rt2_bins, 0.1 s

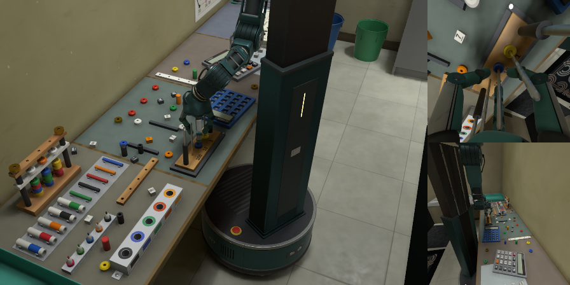R -53 358 83, 0 0 -100, -86 -51 1, 36, tips 0 -26 153, 23 13 152, -23 13 153. Base. Camera -1043 999 1008, 63 -45 -63, -58 -82 0

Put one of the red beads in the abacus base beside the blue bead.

0 129 128 147 128 128 128 193 128 128 128 128 128 128 128 128 128 128 128 128
